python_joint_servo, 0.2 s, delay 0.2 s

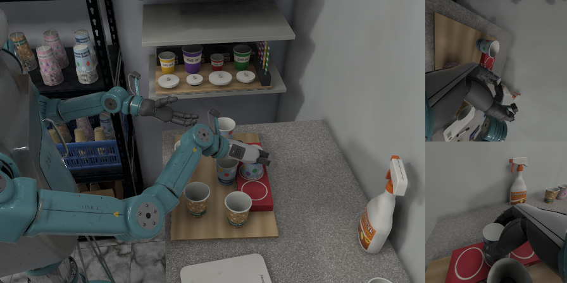R joints 52 0 -57 63 -10 -64 126, 659 -1 1032, 56 46 -69, 64 -77 1, 49, tips 15 14 125, 21 77 125, 4 78 125. L joints 0 28 -14 121 41 -28 144, 488 146 1134, 60 -67 43, -58 0 82, 88, tips 15 5 124, 21 -98 125, 4 -98 126. Torso joints 437. Base. Camera 263 -728 1812, 25 70 -67, 94 -33 1
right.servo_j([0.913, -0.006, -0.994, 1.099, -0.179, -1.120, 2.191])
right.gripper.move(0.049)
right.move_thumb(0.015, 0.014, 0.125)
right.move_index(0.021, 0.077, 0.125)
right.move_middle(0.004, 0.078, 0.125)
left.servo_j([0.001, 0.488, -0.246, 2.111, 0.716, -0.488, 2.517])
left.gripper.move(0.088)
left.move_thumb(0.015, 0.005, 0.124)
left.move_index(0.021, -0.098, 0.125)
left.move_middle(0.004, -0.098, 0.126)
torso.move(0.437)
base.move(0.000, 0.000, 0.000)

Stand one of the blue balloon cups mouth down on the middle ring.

right.servo_j([0.907, -0.011, -0.994, 1.080, -0.188, -1.103, 2.201])
right.gripper.move(0.032)
right.move_thumb(0.015, 0.020, 0.125)
right.move_index(0.021, 0.074, 0.125)
right.move_middle(0.004, 0.075, 0.124)
left.servo_j([0.003, 0.490, -0.246, 2.109, 0.719, -0.487, 2.516])
left.move_index(0.021, -0.099, 0.125)
